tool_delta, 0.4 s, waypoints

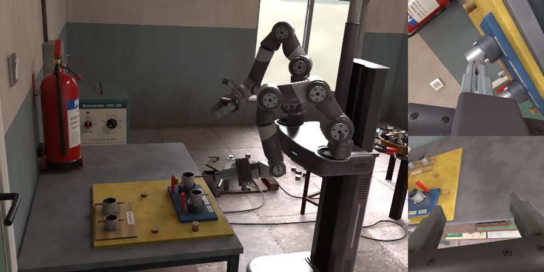R 70 528 1829, -75 52 -40, -37 17 92, 94. L 90 673 1500, -98 19 -5, 17 71 -69, 4. Base. Camera 760, 2 33 95, 100 -5 0

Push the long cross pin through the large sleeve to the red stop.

R500500500 L498500507500500500496 B500500500
